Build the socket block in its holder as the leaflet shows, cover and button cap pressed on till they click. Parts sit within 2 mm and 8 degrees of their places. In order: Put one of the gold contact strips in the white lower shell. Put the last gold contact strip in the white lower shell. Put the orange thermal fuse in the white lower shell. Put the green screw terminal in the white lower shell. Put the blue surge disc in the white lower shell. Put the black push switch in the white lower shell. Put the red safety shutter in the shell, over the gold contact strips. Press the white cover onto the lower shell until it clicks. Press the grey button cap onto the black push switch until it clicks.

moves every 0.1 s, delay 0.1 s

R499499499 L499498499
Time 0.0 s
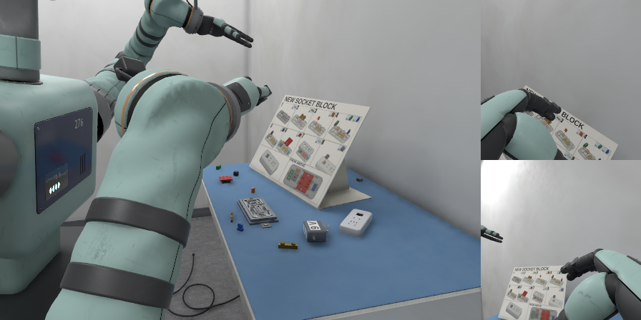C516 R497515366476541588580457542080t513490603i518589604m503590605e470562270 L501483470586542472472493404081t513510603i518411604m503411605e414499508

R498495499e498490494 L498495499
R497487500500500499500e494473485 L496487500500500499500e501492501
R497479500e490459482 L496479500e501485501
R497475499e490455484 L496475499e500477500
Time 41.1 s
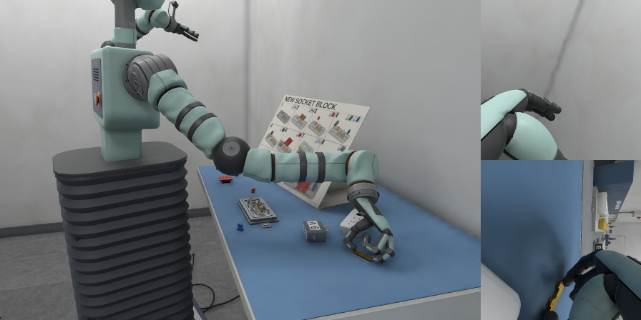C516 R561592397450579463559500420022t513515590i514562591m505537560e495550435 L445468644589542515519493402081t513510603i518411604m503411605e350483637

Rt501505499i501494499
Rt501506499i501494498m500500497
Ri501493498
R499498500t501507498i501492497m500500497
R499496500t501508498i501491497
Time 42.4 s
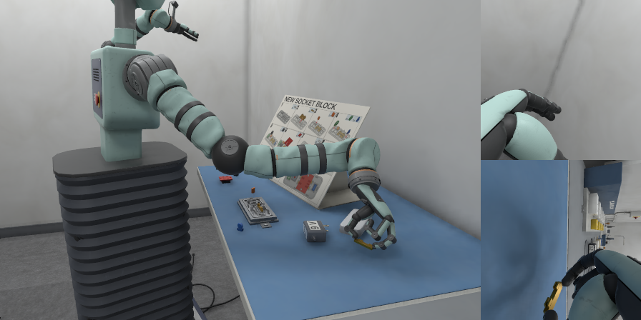C516 R561585397451579463559500420022t514515591i514562592m505537554e495549433 L445468644589542515519493402081t513510603i518411604m503411605e350483637

hold
R500498499503500497500
R501497498505500493500
R501497497507500489500
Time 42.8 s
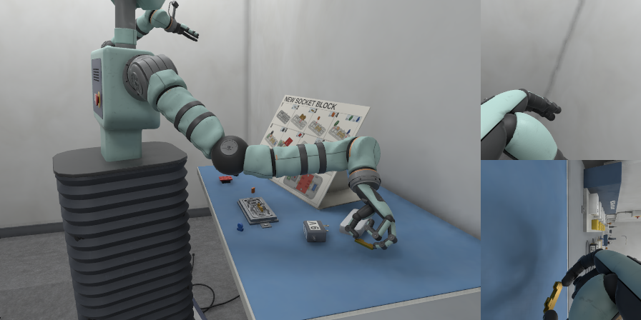C516 R562584397453581466559500420022t514515591i514562592m505537554e494549433 L445468644589542515519493402081t513510603i518411604m503411605e350483637

R500497496509500487500
R501497495510500486500
R501498496510500485500
R501498496510500485500
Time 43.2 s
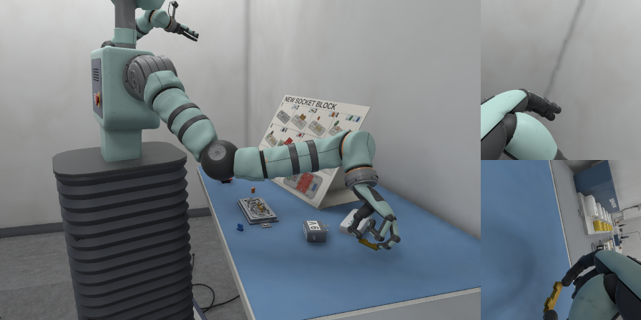C516 R563584396470593478559500420022t514515591i514562592m505537554e489550428 L445468644589542515519493402081t513510603i518411604m503411605e350483637

R501497496510500485500
R501497496510500485500
R500498496510500485500
R500498496511500485500
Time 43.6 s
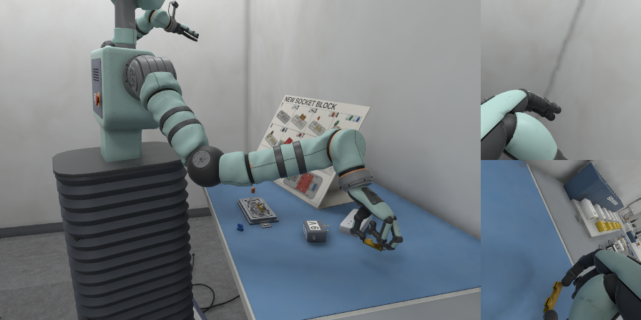C516 R565584395492600494559500420022t514515591i514562592m505537554e482553424 L445468644589542515519493402081t513510603i518411604m503411605e350483637

R500498496510500486500
R500498496510500486500
R500499496510500485500
R501500496510500485500
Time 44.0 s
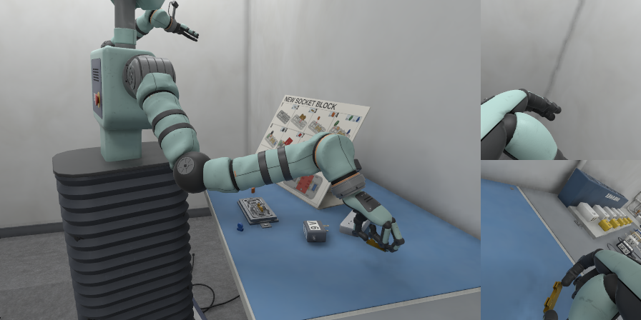C516 R566584393514598511559500420022t514515591i514562592m505537554e475555421 L445468644589542515519493402081t513510603i518411604m503411605e350483637

R501500497510500485500e485505496
R500502497510500485500
R499502497510500485500
R499502497510500485500
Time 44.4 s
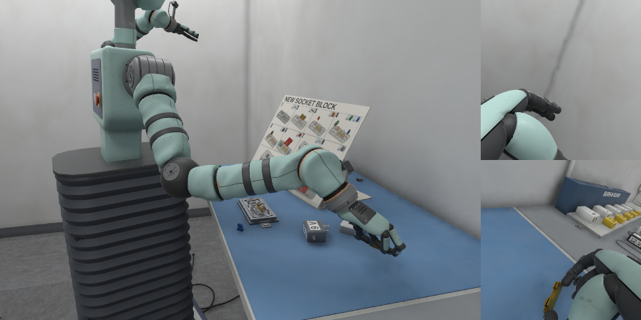C516 R568585392535590526560500420022t514515591i514562592m505537554e468558419 L445468644589542515519493402081t513510603i518411604m503411605e350483637

R499504497510500485500
R499505498510500485500
R499505499510500486500
R498505499510500486500
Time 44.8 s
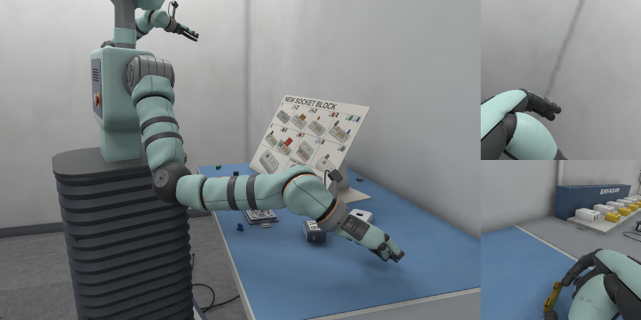C516 R568587392554574540560500420022t514515591i514562592m505537554e463561421 L445468644589542515519493402081t513510603i518411604m503411605e350483637

R498506499509500487500
R498508499506500492500
R499510499502500496500
R500507500
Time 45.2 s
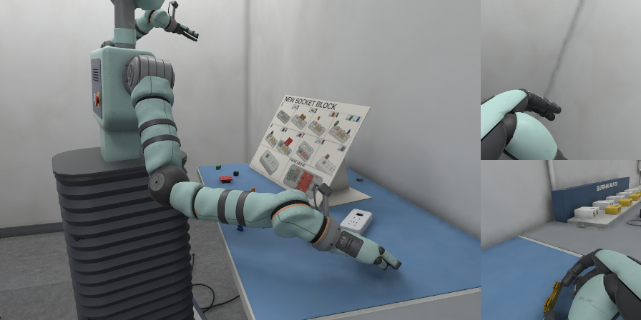C516 R568590392564561548560500420022t514515591i514562592m505537554e461564422 L445468644589542515519493402081t513510603i518411604m503411605e350483637

hold
hold
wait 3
R500498501
hold
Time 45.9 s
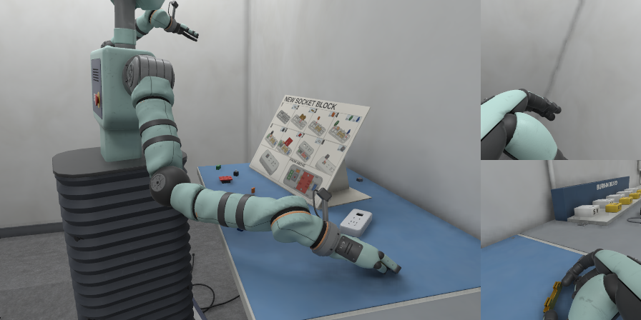C516 R568591392564560548560500420022t514515591i514562592m505537554e461564423 L445468644589542515519493402081t513510603i518411604m503411605e350483637

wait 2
R499499500
hold
R499499500
R499500500
R499501500
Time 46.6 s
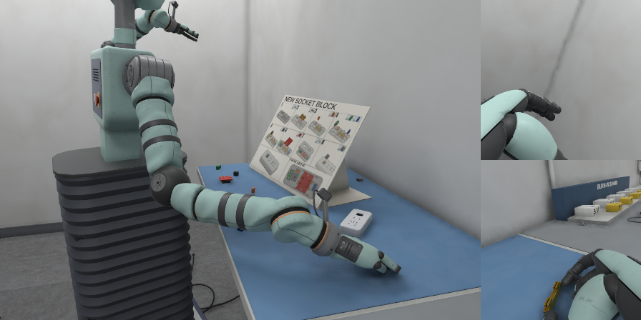C516 R568592392564560548560500420022t514515591i514562592m505537554e461564423 L445468644589542515519493402081t513510603i518411604m503411605e350483637

hold
R500500500
hold
Rt499503499i500495498
Rt499504499i500494498
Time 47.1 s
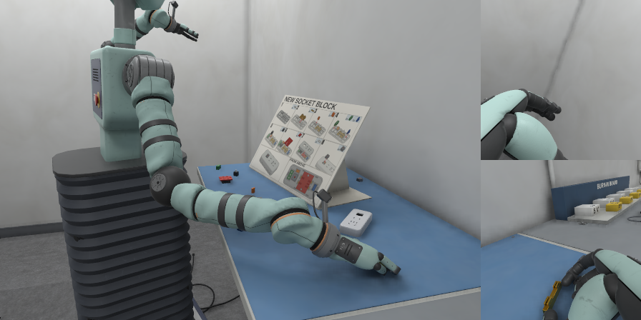C516 R568592392564560548560500420021t514516591i514562592m505537554e461564423 L445468644589542515519493402081t513510603i518411604m503411605e350483637

Ri500495498m500500499
Rt500501500i500501500m500500499
Rt501497501i500505502m500500501
Rt500495501i499506502m500500501
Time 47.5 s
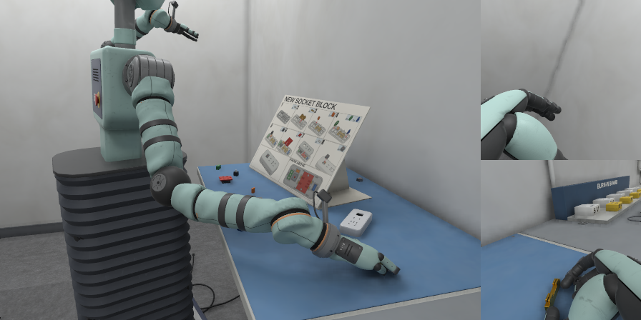C516 R568592392564560547560500420017t514518590i514559590m505537554e461564423 L445468644589542515519493402081t513510603i518411604m503411605e350483637

Rt500495501i500505501
Rt499495500i499504500
Rt498495500i499506500
Ri499506500
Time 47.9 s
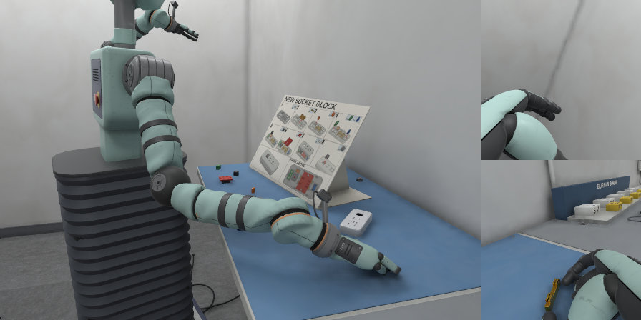C516 R568592392564560547560500420025t514513591i514564591m505537555e461564423 L445468644589542515519493402081t513510603i518411604m503411605e350483637

Rt498497500
Rt500497500i500504500
R499498500
R499492500
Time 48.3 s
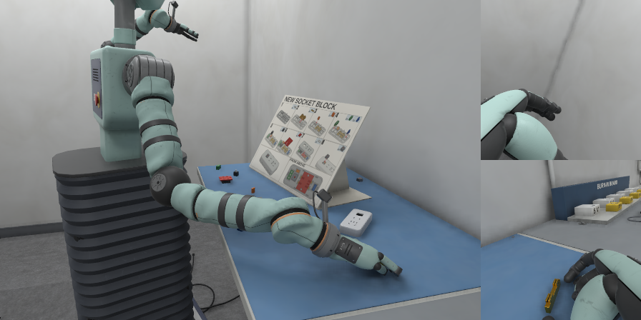C516 R568592392564560547560500420031t513509591i513569591m505537555e461564423 L445468644589542515519493402081t513510603i518411604m503411605e350483637

R499485499t499502500i499499500m500499507
R493483495t500506499i500494499m500499506
R487486492t500502499i500498500m500500506
R490491494t500503500i500496500
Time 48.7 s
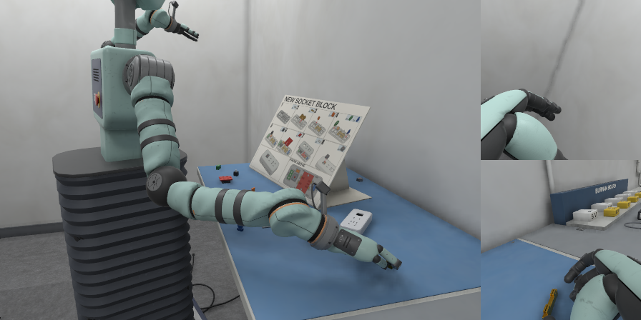C516 R566587390564560547559500420027t513512591i513567591m505536560e459564422 L445468644589542515519493402081t513510603i518411604m503411605e350483637

R496496498t500498500i500502501
hold
hold
hold
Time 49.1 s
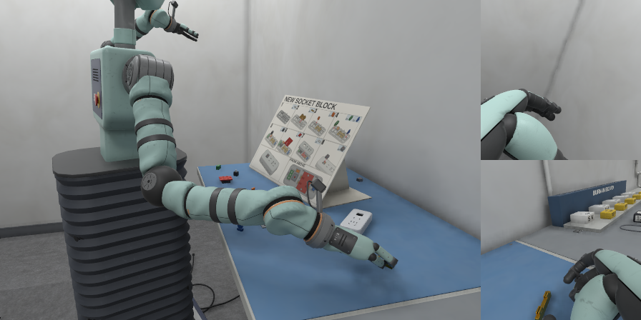C516 R565586389564560548560500420029t513511591i513568592m505537562e457563420 L445468644589542515519493402081t513510603i518411604m503411605e350483637

hold
R503498501497499504500
R507498503494497508500
R510499505493496511500
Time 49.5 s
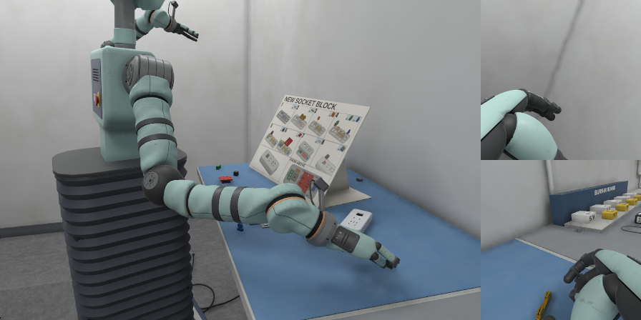C516 R566586390561564546561500420030t513510591i513568592m505537562e458562420 L445468644589542515519493402081t513510603i518411604m503411605e350483637

R510500506492496512500
R509501505490496512500
R507503504490496512500
R505506502494498508500
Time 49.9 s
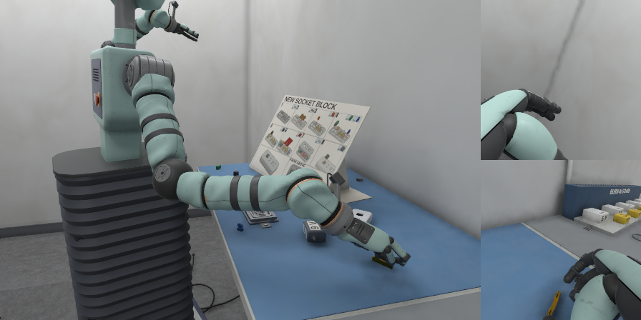C516 R570588392546580539566500424030t513510591i513568592m505537562e464558418 L445468644589542515519493402081t513510603i518411604m503411605e350483637

R502508501497499503500
R500505501499499501500
hold
hold
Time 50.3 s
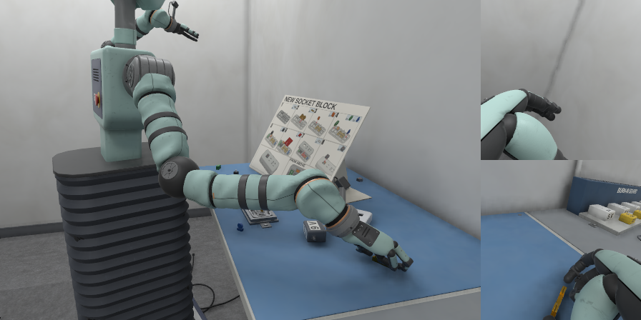C516 R571591392540584537567500426030t513510591i513568592m505537562e467557418 L445468644589542515519493402081t513510603i518411604m503411605e350483637

Rt500502500i500497500
Rt500505500i500495500
Ri500495500
R499499500t501505500i501495500
Ri501495500
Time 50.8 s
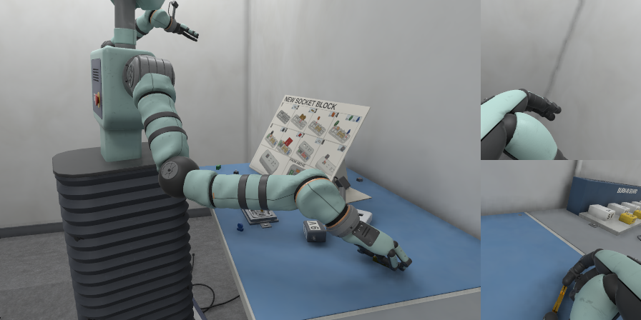C516 R571591392540584537567500426023t513514591i513564592m505537562e468557418 L445468644589542515519493402081t513510603i518411604m503411605e350483637

Rt500498500i500499500
Rt499501499i500497498m500500499
Rt499502499m500500497
R499498500t500504499i501496499
R499496500t500504499m500500497
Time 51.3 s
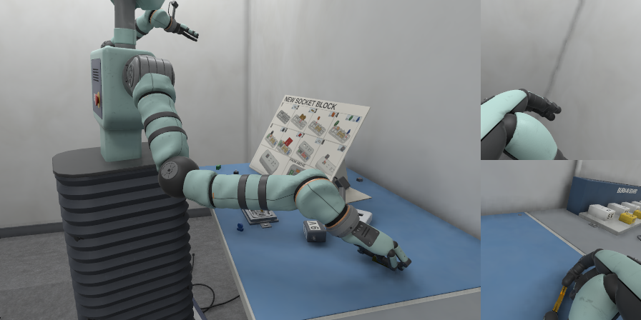C516 R570591392540584537567500426022t513515590i514562591m505537560e467557418 L445468644589542515519493402081t513510603i518411604m503411605e350483637

R500493500t500504499i501494499m500500497
R500489500t500503499i500495499
R499487500m500500497
R499485500
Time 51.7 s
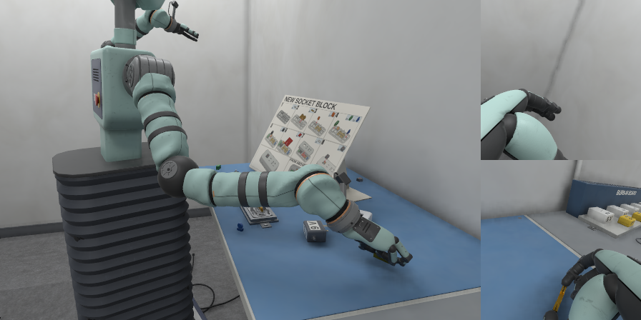C516 R571588392540584537567500426022t513515591i514562592m505537557e467556418 L445468644589542515519493402081t513510603i518411604m503411605e350483637

R499484500m500500498
R499489500
hold
hold
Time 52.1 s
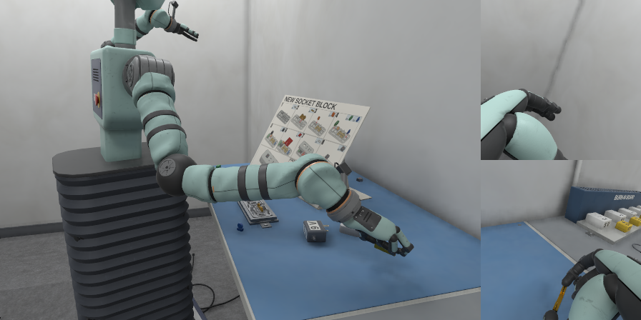C516 R571584392540584537567500426022t514515591i514563592m505537555e467555416 L445468644589542515519493402081t513510603i518411604m503411605e350483637

hold
R499487501
R498476505500501500500
R495474518500502500500e495503501
R492475532e492509506
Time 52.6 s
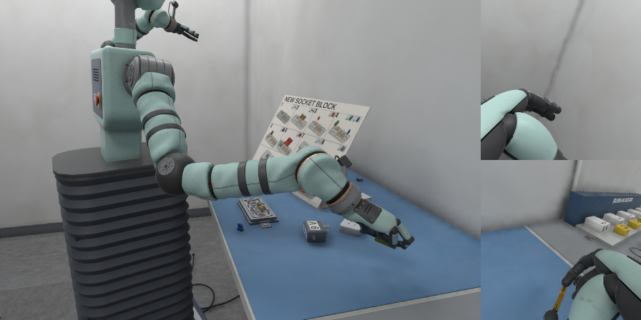C516 R570579393541584536566500425022t514515591i514563592m505537555e467554415 L445468644589542515519493402081t513510603i518411604m503411605e350483637

R490482541500502500500t500504499i501494498m500500499
R489491547500502500500t500505499i501493498
R489496549501502500500t500506499m500501498
R489497549501502500500t500507498i501492497
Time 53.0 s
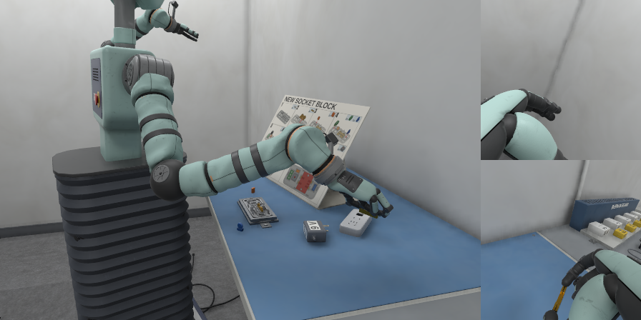C516 R566572410542584534564500423022t514515591i514562592m505537554e462560419 L445468644589542515519493402081t513510603i518411604m503411605e350483637

R489498549t500508498i501491497
R489498549501501500500
R489498549501502501500
R490498548500502501500
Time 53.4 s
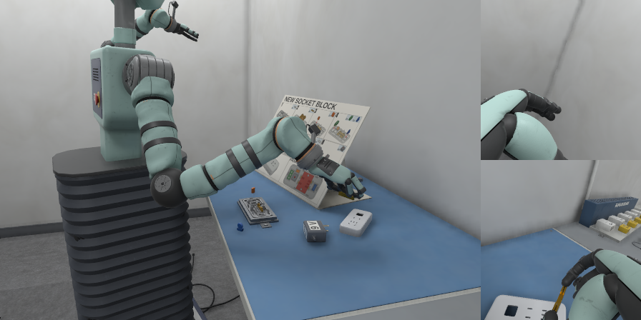C516 R561571431544584534561500421022t514515591i514562592m505538553e460567427 L445468644589542515519493402081t513510603i518411604m503411605e350483637

R491498541500501500500
R493498532
R496498518t500507498i501492497
Rt500504499i501495499
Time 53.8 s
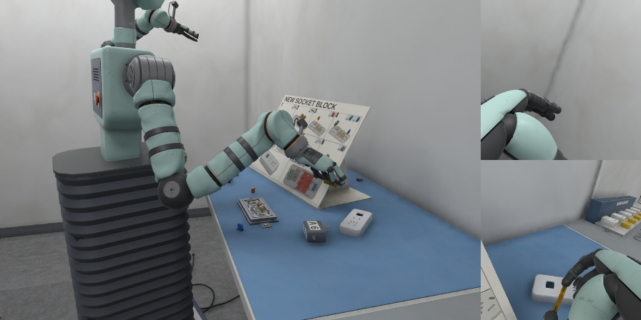C516 R557571449544584532559500419022t514515591i514562592m505538553e461573438 L445468644589542515519493402081t513510603i518411604m503411605e350483637

Rt500503499
Rm500500501
R499499499
Re500499497
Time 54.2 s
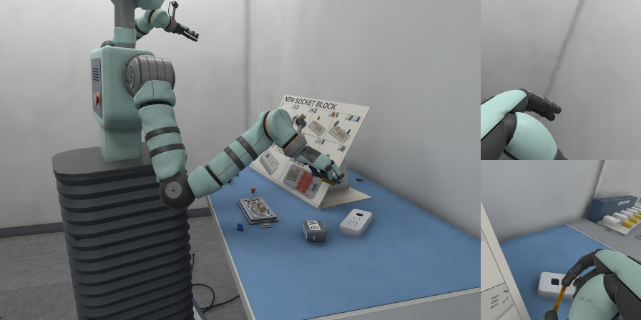C516 R556571450544584533560500420022t514515591i514562592m505538553e461573439 L445468644589542515519493402081t513510603i518411604m503411605e350483637

hold
hold
B497499496
B487495483
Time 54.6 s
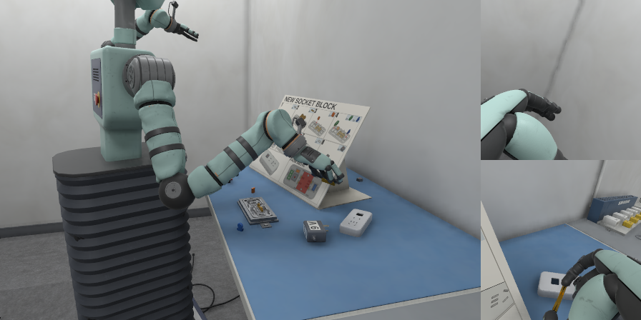C516 R556571451544584533560500420022t514515591i514562592m505538554e461573438 L445468644589542515519493402081t513510603i518411604m503411605e350483637

B474491465
B462488450
B455486442
B453485440
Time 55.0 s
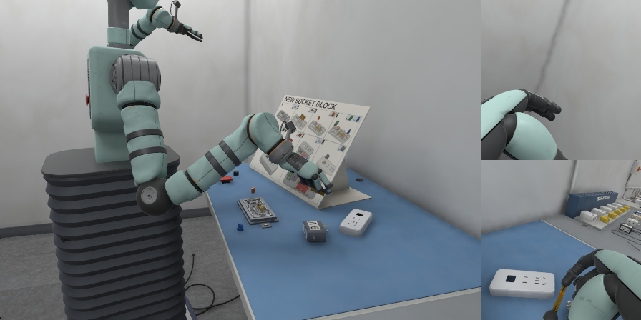C516 R543571429546584528552500414022t514515591i514562592m505538554e445573424 L451468632590543506510493401081t513510603i518411604m503411605e354483634

B457486444
B465489454
B478493470
B491497487
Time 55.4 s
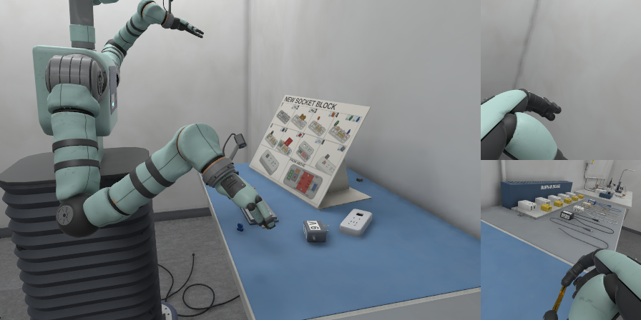C516 R510571390551583521537501407022t514515591i514562592m505538554e416573404 L454467605590542491493494400081t513510603i518411604m503411605e361483626

hold
hold
R500499500500501500500
hold
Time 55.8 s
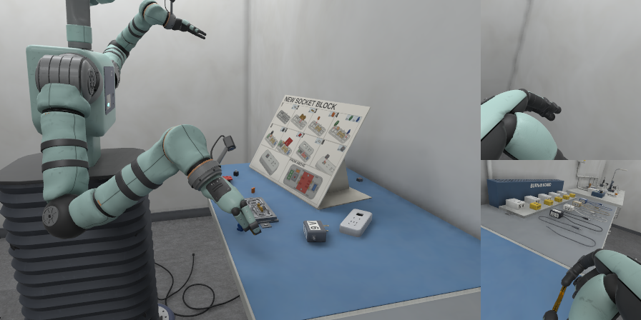C516 R508571388551584519534500406022t514515591i514562592m505538554e412573402 L456468605590543489491493401081t513510603i518411604m503411605e362483625

hold
hold
hold
hold
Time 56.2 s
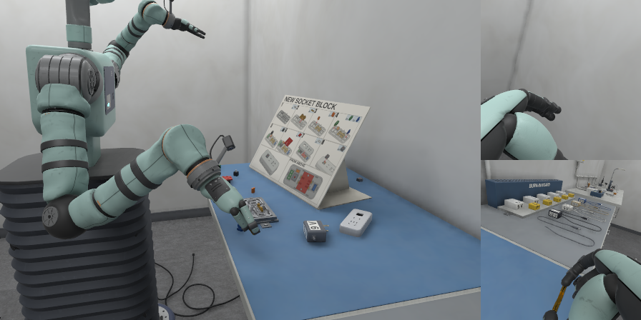C516 R507570387552584519534500406022t514515591i514562592m505538554e412573403 L455468604590542489491493401081t513510603i518411604m503411605e362483625

hold
R500499512
R501499525500501500500
R502499536
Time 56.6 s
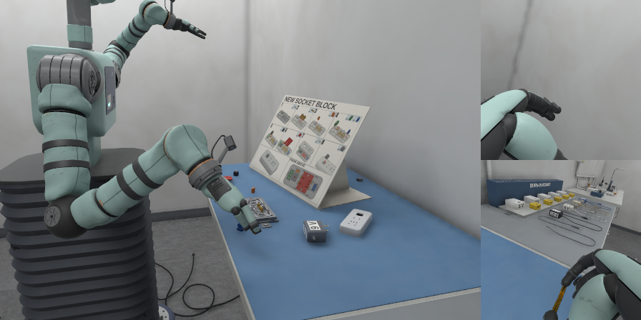C516 R507571389552584519534500406022t514515591i514562592m505538554e413574404 L456468604590542489491493401081t513510603i518411604m503411605e362483625

R503499545500501500500e511510528
R504500550500502500500e512509532
R504500552500502500500e513508535
R504500551500502500500e513504529
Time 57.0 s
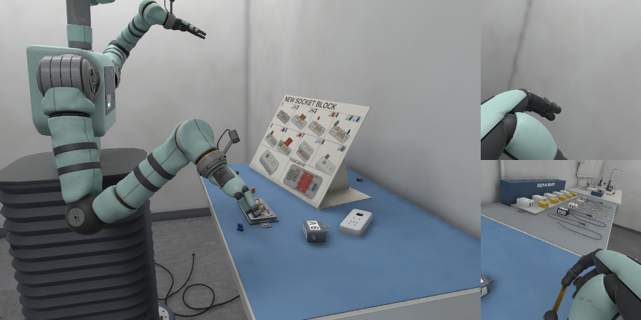C516 R508571408552584517531500405022t514515591i514562592m505538554e417578416 L456468604590542489491493401081t513510603i518411604m503411605e362483625

R504500551501502500500e514500517
R504501551501502500500e514499516
R503504549500502500500t500505498i501494498e512501525
R503511544t499504499i500495499e507501526
